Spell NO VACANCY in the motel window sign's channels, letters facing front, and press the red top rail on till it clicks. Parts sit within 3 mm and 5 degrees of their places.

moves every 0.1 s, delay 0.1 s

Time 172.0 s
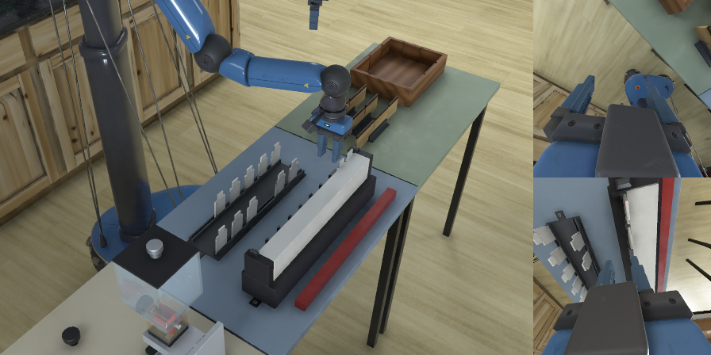C540 R538750571500600500582499443032e465690600 L542748758500600500489500401094e465697735

R448510482
R448509483
R448509483
R449509483
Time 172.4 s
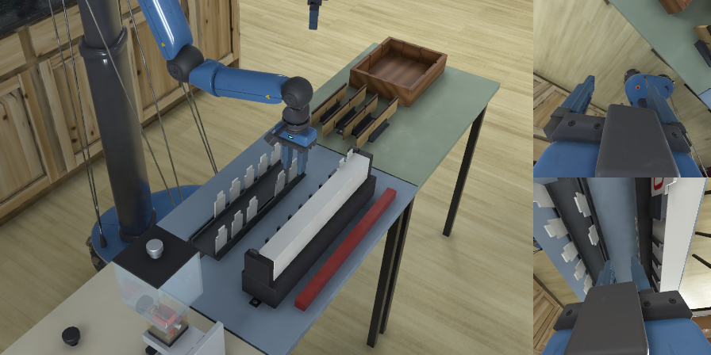C540 R515754563501600500582499443032e447698603 L541747758500600500489500401094e465697735

R449510483
R454516485
R463526488
R476533492
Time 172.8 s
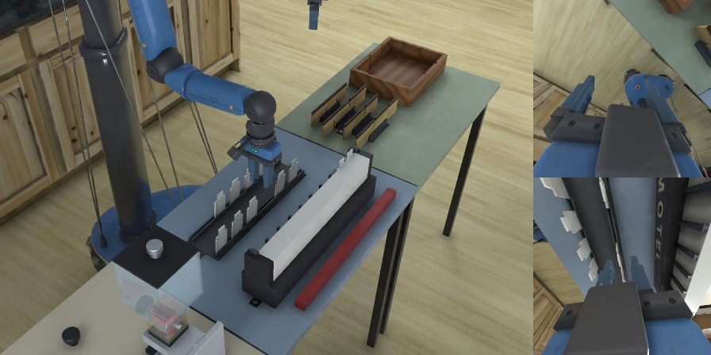C540 R494760556501600500582500443032e433702607 L541747758500600500489500401094e465697735

R489535496
R497528499
R500517500
R501507500
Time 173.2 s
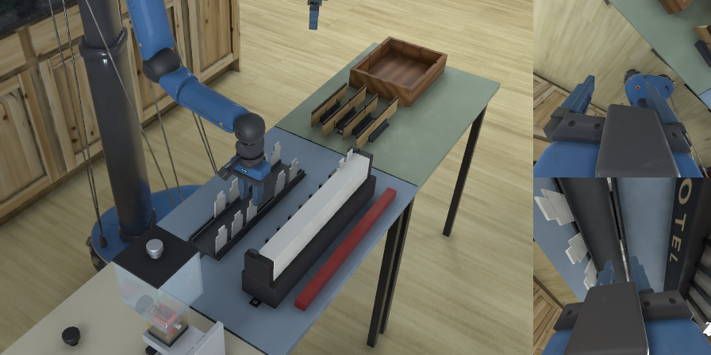C540 R489774555500600500582500443032e431703608 L541747758500600500489500401094e465697735

hold
hold
hold
hold
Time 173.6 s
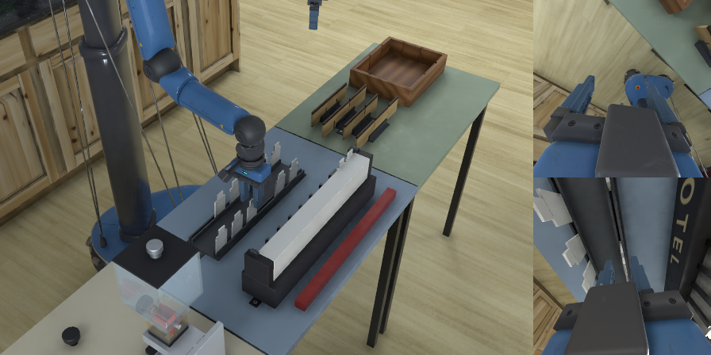C540 R489775555500600500582500443032e431703608 L541747758500600500489500401094e465697735

R500500500500500500468
hold
hold
hold
hold
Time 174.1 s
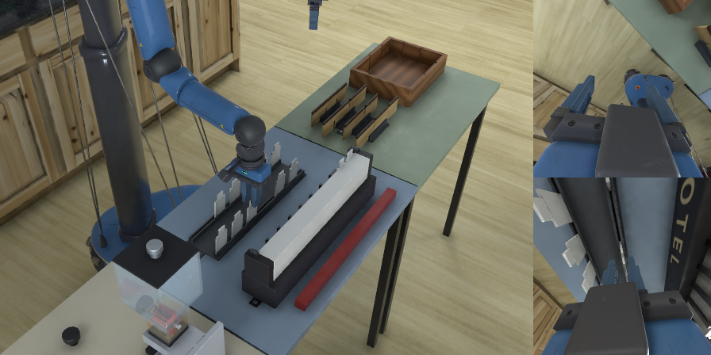C540 R490775555500600500582500443013e431703608 L541748758500600500489500401094e465697735

hold
R500494500
R500485500
R500471500
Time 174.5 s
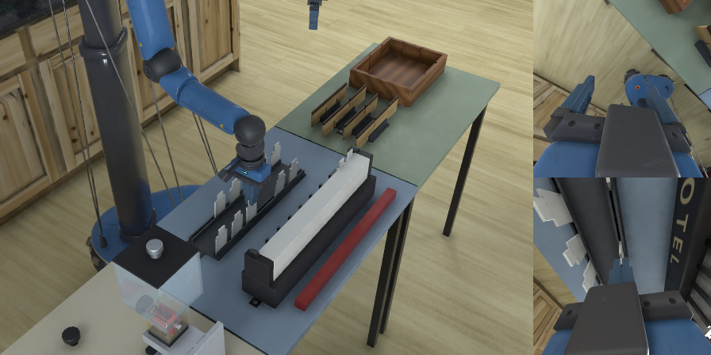C540 R490774555500600500582500443003e431703608 L541747758500600500489500401094e465697735

R500457500
R500448500
R501445500
R509449501
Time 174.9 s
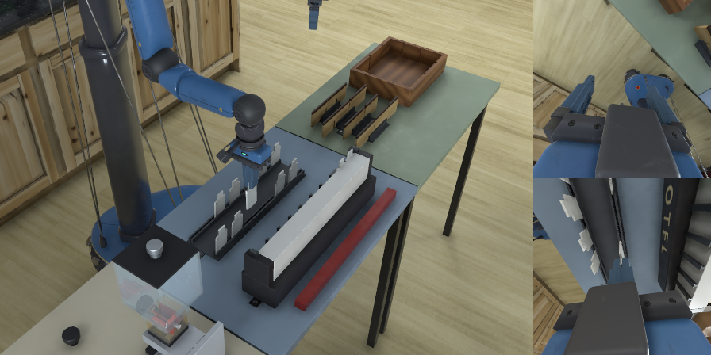C540 R490757555500600499582499443003e430703609 L541747758500600500489500401094e465697735

R523456503
R537468504
R548482505
R553492505
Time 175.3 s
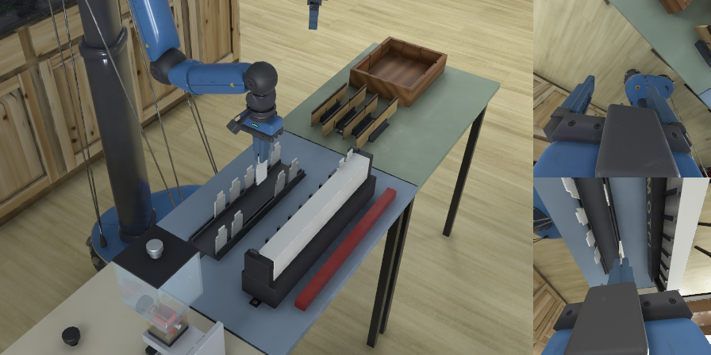C540 R499738556500600500582500442003e438701604 L541747758500600500489500401094e465697735

R554496506
R554496506
R554496506
R548500505
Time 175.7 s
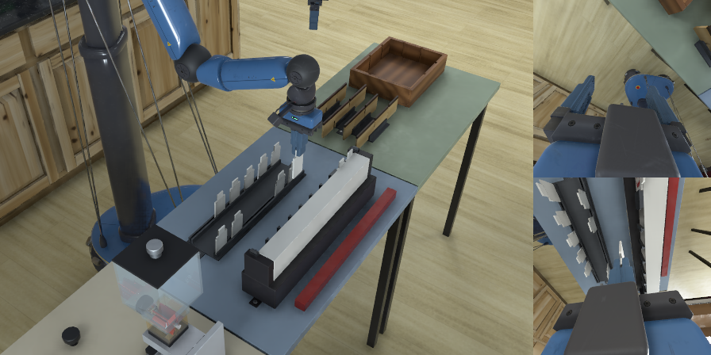C540 R522735558499600500582500443003e455694597 L542747758500600500489500401094e465697735

R535508504
R521512503
R509510501
R501505500
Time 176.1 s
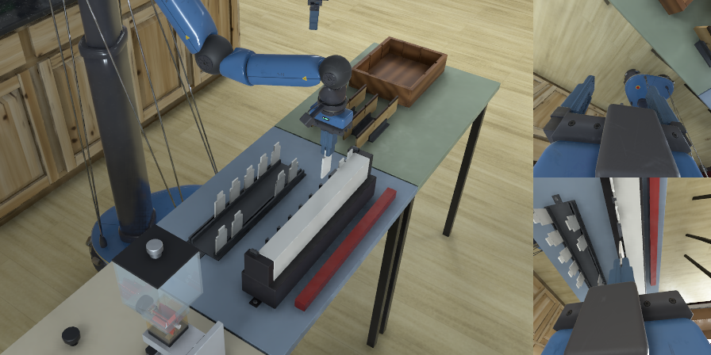C540 R539738560499600500582500442003e467687595 L542748758500600500489500401094e465697735

hold
R499500499
hold
R500500500
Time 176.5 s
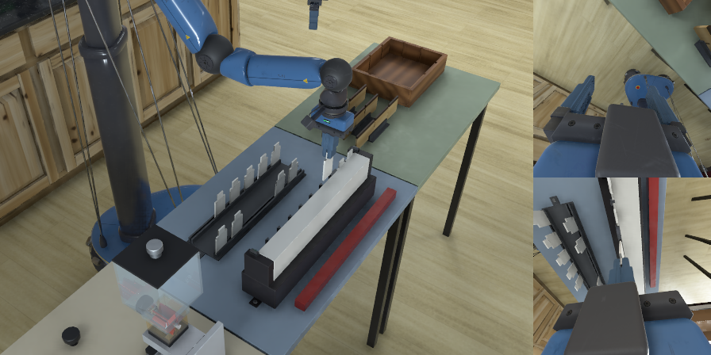C540 R539739560500600500582500443003e467687595 L541747758500600500489500401094e465697735

R500502500
R500506500
R500509500
R500511500
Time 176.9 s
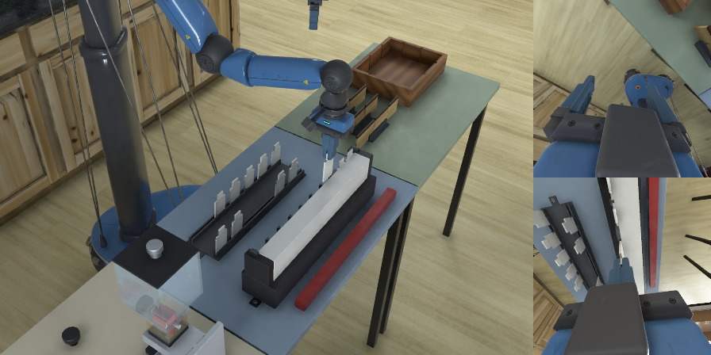C540 R539741560500600500582500443003e467687595 L541748758500600500489500401094e465697735

R500517500
R500526500
R500530500
R500528500500501500500
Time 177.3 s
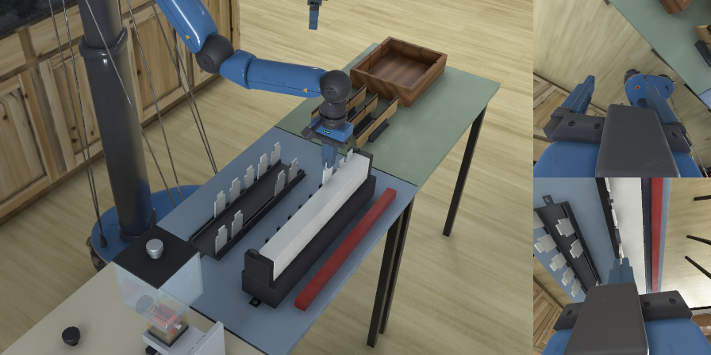C540 R539749560500600500582500443003e467687595 L541747758500600500489500401094e465697735

R500521500
R500513500500500500500
R500506500
hold
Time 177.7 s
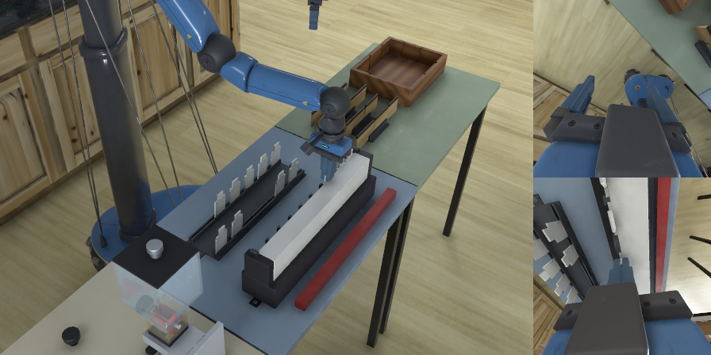C540 R539759560500600500581500442003e468686594 L541747758500600500489500401094e465697735

hold
R500500500500500500529
hold
hold
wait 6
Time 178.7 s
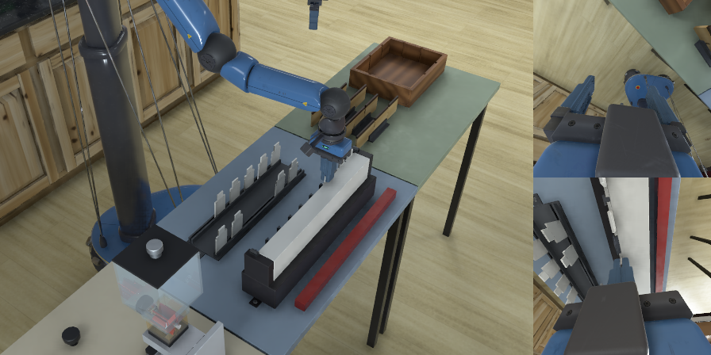C540 R539759560500600500581500442007e469686594 L541747758500600500489500401094e465697735

hold
R499500500
hold
R500494500
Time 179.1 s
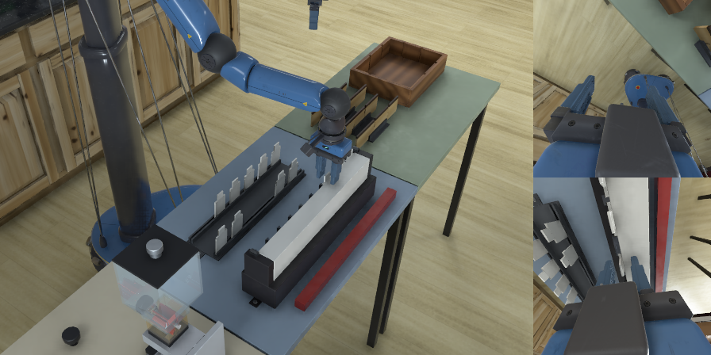C540 R539759560500600500581500442032e468686594 L541747758500600500489500401094e465697735

R500484500
R495480508
R486483523
R477492537
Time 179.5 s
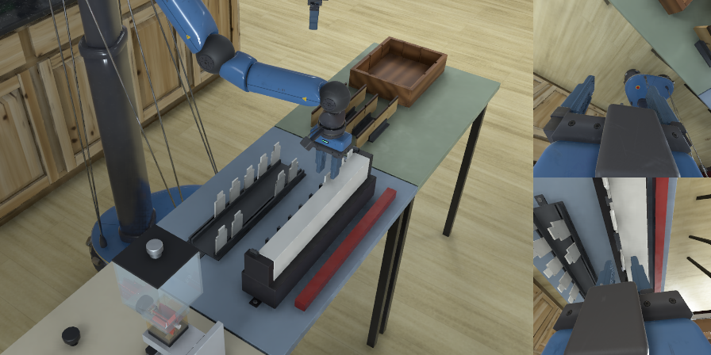C540 R538754561500600500581500442032e466688596 L542747758500600500489500401094e465697735

R473504545
R471512547
R471515547
R474520542
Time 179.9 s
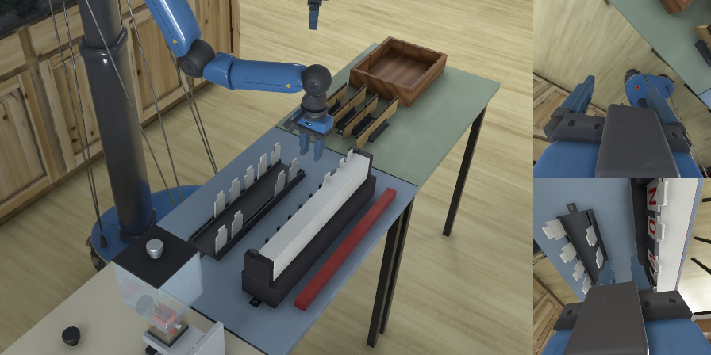C540 R528754579500600500581500442032e452697606 L541747758500600500489500401094e465697735

R479529534
R486536522
R494537510
R499529503
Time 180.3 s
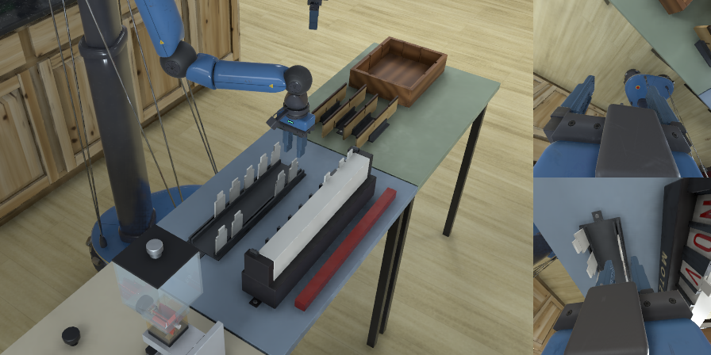C540 R518766594500600500581500442032e441701613 L541747758500600500489500401094e465697735

R500517501
R500508500
hold
hold
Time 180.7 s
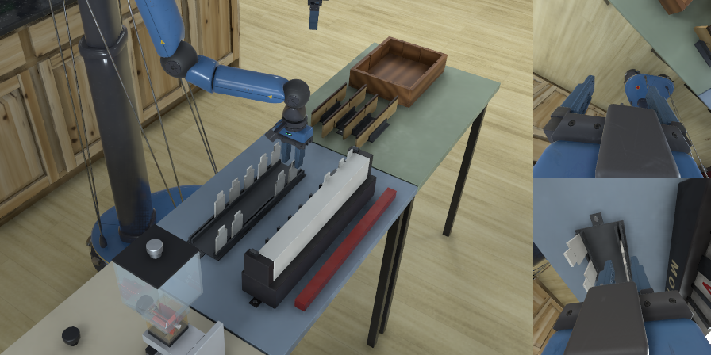C540 R518775595499600500581500442032e442701613 L542748758500600500489500401094e465697735

hold
hold
R500500500500500500468
hold
hold
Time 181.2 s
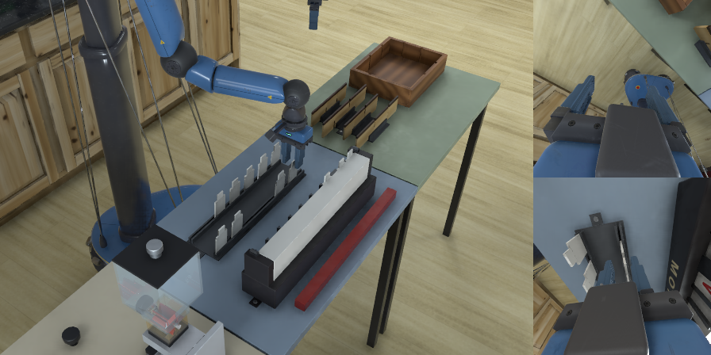C540 R518775595500600500581500442032e442701613 L541747758500600500489500401094e465697735

hold
hold
hold
R500494500
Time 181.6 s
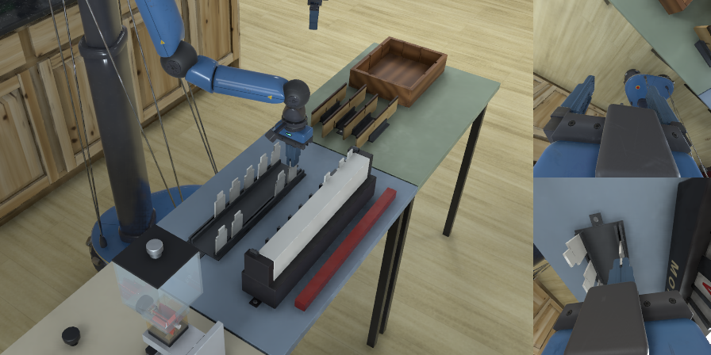C540 R518775595500600500581500442003e442701613 L541747758500600500489500401094e465697735

R500485500
R500472500
R499458500
R499450500
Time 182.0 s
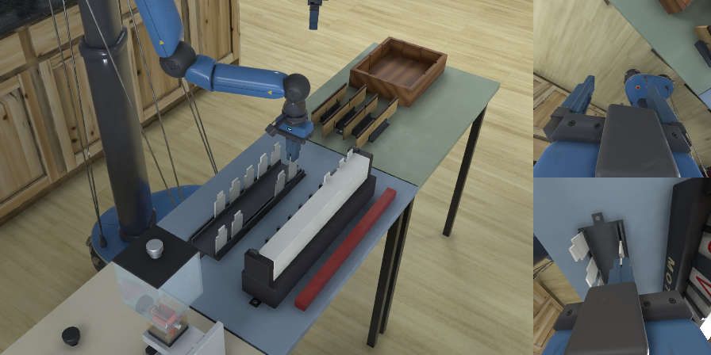C540 R518768595500600500581500442003e441701613 L541748758500600500489500401094e465697735

R500448499
R502450492
R506454481
R510465469
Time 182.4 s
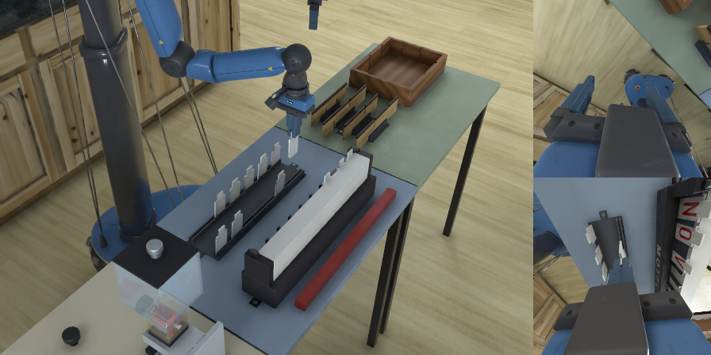C540 R518746594500600500581500442003e442701613 L541747758500600500489500401094e465697735

R514481457
R515491451
R516495449
R515496449
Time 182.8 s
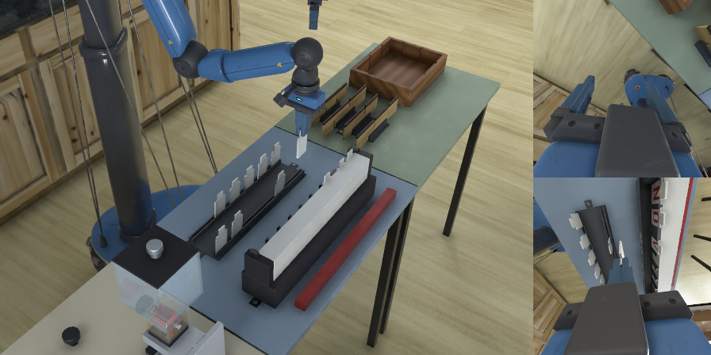C540 R524736577499600501581501442003e452697605 L541748758500600500489500401094e465697735

R515496449
R513500456
R510508468
R506512481
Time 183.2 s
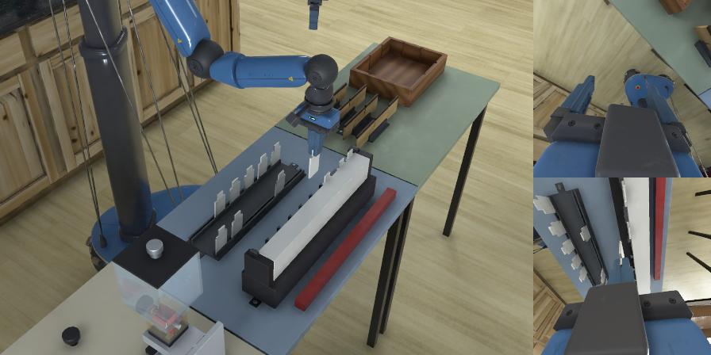C540 R530735555499600501581501442003e462690594 L541747758500600500489500401094e465697735

R502510493
R500506500
hold
hold
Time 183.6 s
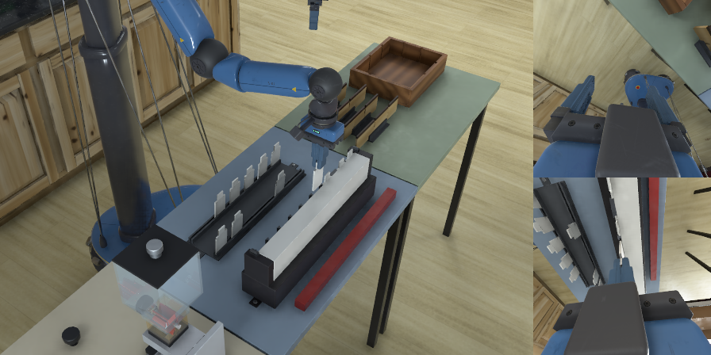C540 R532740550500600500581500442003e464688591 L541747758500600500489500401094e465697735

hold
hold
R500504500
R500508500
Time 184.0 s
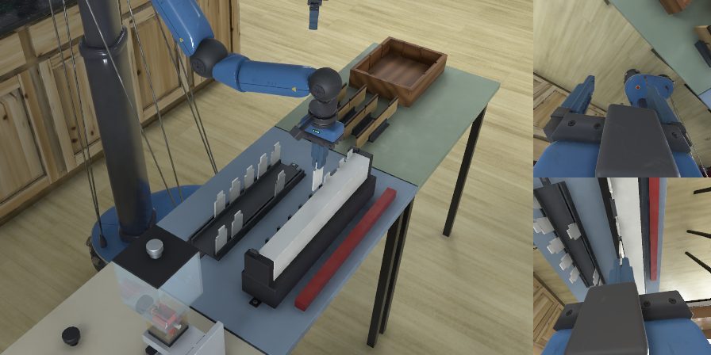C540 R532740550500600500581500442003e464688592 L541747758500600500489500401094e465697735

R500511500
R500513500
R500521500
R500529500
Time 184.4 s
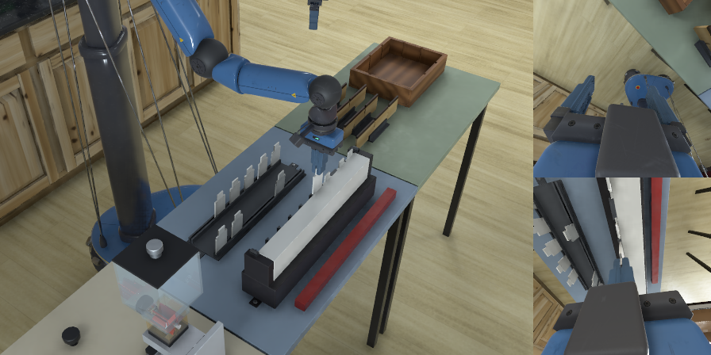C540 R532746550500600500581500442003e464688592 L541747758500600500489500401094e465697735

R500530500
R500525500
R500516500
R500509500
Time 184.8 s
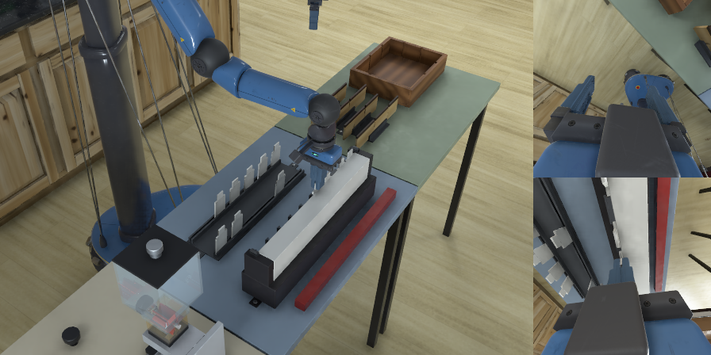C540 R532758550499600500581501442003e464688591 L541747758500600500489500401094e465697735

hold
hold
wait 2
R500500500500500500529
hold
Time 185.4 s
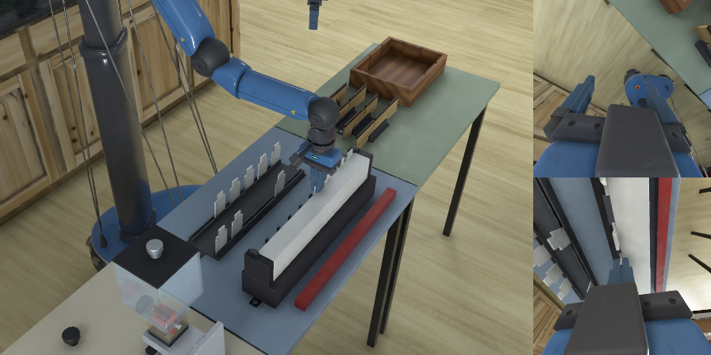C540 R532759550500600500581500442003e465687591 L541747758500600500489500401094e465697735

hold
hold
hold
hold
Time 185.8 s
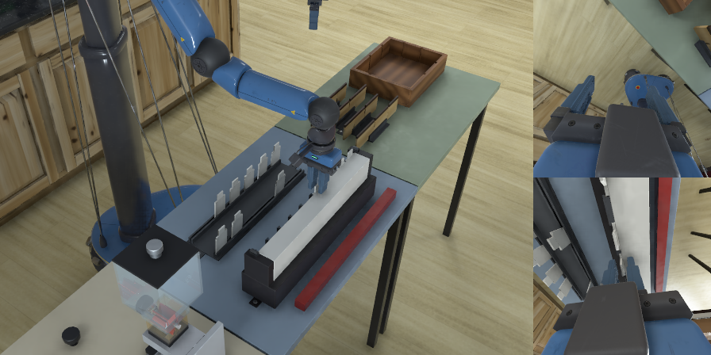C540 R532759550500600500581500442027e465687591 L541747758500600500489500401094e465697735

hold
hold
R499494500
R499486500
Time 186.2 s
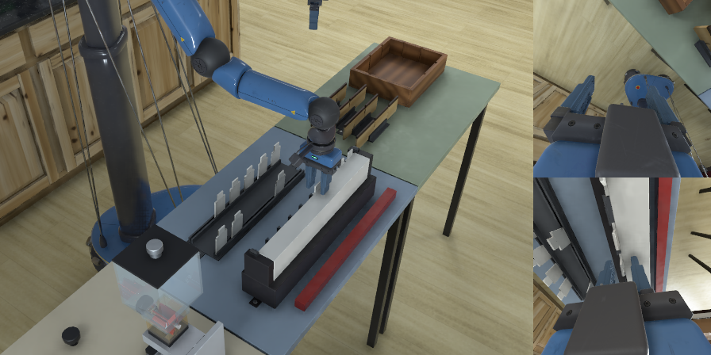C540 R532759550500600500581500442032e465687591 L541747758500600500489500401094e465697735

R497480507
R492478520
R486485533
R482497543
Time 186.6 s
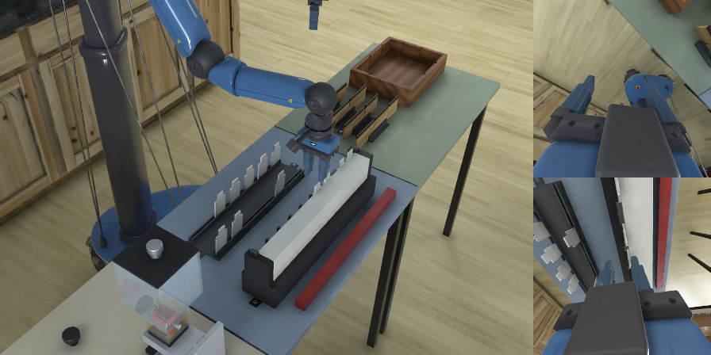C540 R530751556500600500581500442032e461690594 L542747758500600500489500401094e465697735

R480505547
R480508548
R480508548
R480508547
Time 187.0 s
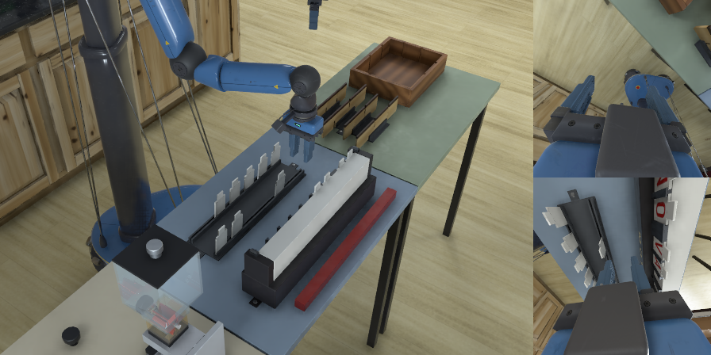C540 R521752576500600499581500442032e449698605 L541747758500600500489500401094e465697735

R480508547
R480508547
R480508547
R481510546
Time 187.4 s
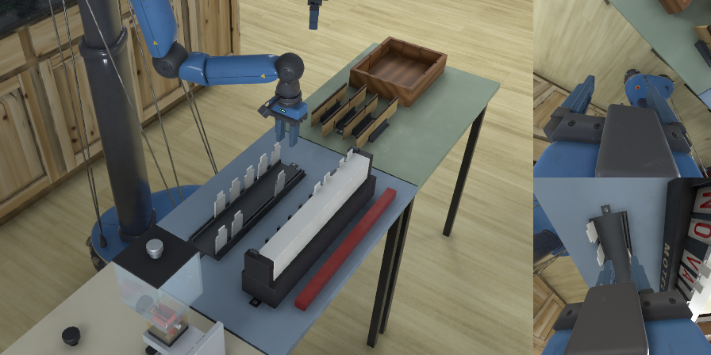C540 R512756597500600499581500442032e436702614 L541747758500600500489500401094e465697735

R483517540
R487528530
R492534518
R497532508
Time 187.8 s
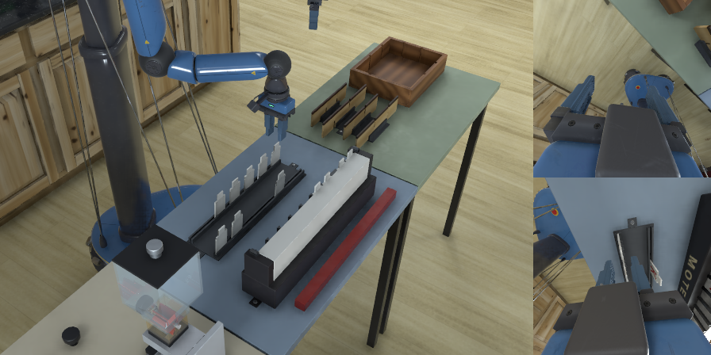C540 R506765613500600499581500442032e427704617 L541747758500600500489500401094e465697735

R500524502
R500514500
R500506500
R500502500
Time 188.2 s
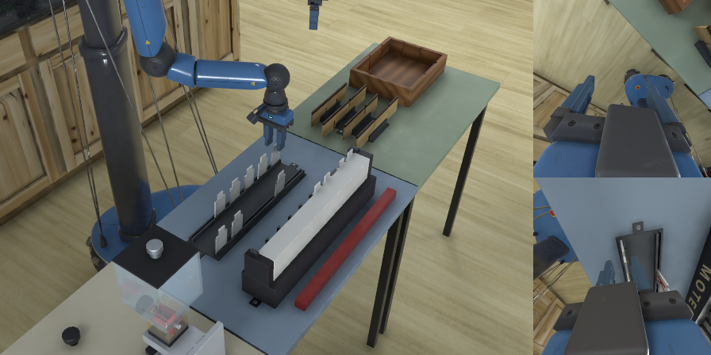C540 R505775614500600500581500442032e427704618 L542747758500600500489500401094e465697735

hold
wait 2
R500500500500500500468
hold
hold
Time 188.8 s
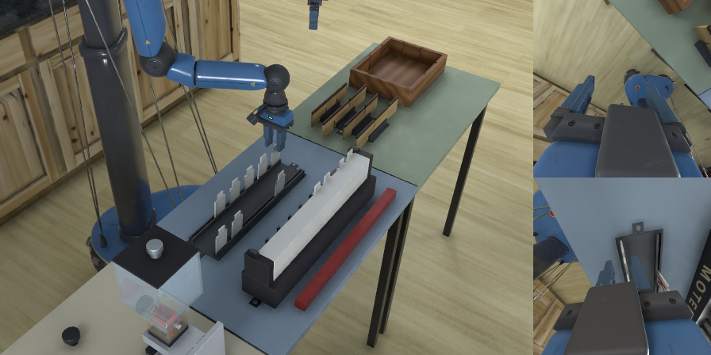C540 R506775614500600500581500442032e427704618 L541747758500600500489500401094e465697735

R499499500
hold
hold
R499495500
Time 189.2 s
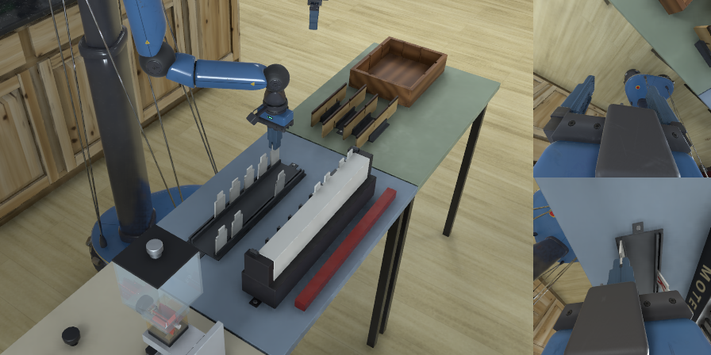C540 R506775614500600500581500442003e427704618 L541747758500600500489500401094e465697735

R499484500
R499470500
R500456500
R500447500
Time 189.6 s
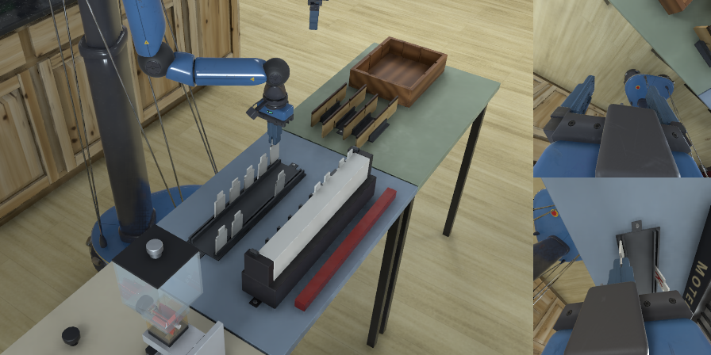C540 R505768614500600500581500442003e426704618 L542748758500600500489500401094e465697735

R501445499
R503449490
R507457475
R511470461
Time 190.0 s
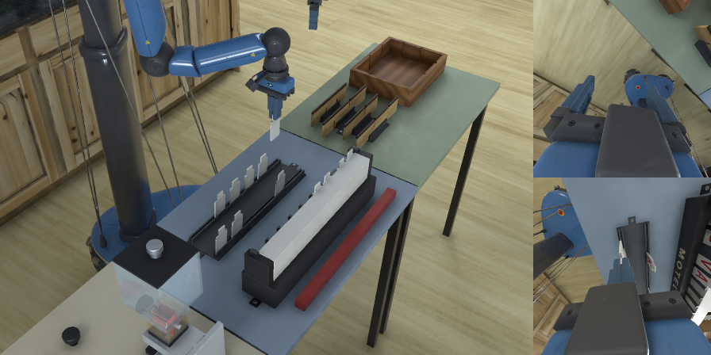C540 R506745612500600500582500442003e428704617 L541747758500600500489500401094e465697735

R513485452
R514495447
R514498446
R514498446
